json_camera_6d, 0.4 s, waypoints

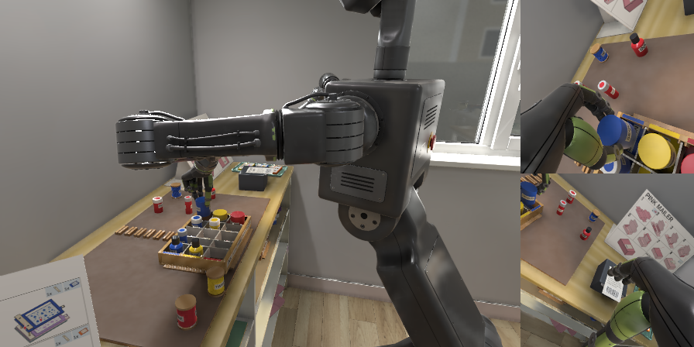R 141 -134 1146, 1 94 33, -97 -7 22, 96, tips 15 -12 123, 21 106 124, 4 106 125, -13 107 122, -28 104 102. L -182 83 965, 0 94 33, 61 26 -75, 39, tips 15 -20 124, 23 -73 125, 6 -73 125, -11 -42 56, -22 -42 51. Base. Camera 1301, 0 -94 -33
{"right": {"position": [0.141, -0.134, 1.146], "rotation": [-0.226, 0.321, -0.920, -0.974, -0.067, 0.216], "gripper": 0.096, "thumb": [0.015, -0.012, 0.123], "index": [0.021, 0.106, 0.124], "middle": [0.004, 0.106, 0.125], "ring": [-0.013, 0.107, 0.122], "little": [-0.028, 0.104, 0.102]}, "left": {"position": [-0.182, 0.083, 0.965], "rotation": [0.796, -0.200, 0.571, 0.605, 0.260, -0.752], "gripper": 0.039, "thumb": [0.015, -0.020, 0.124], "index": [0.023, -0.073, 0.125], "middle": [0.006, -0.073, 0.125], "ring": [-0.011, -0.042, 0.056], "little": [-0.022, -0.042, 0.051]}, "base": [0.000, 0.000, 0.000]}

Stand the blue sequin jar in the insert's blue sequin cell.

{"right": {"position": [0.140, -0.134, 1.146], "rotation": [-0.226, 0.321, -0.920, -0.974, -0.066, 0.217], "gripper": 0.096, "thumb": [0.015, -0.012, 0.123], "index": [0.021, 0.106, 0.124], "middle": [0.004, 0.106, 0.125], "ring": [-0.013, 0.107, 0.122], "little": [-0.028, 0.104, 0.102]}, "left": {"position": [-0.184, 0.106, 0.973], "rotation": [0.795, -0.201, 0.572, 0.606, 0.259, -0.752], "gripper": 0.024, "thumb": [0.016, -0.032, 0.122], "index": [0.023, -0.067, 0.124], "middle": [0.006, -0.067, 0.124], "ring": [-0.011, -0.042, 0.056], "little": [-0.022, -0.042, 0.051]}, "base": [0.000, 0.000, 0.000]}
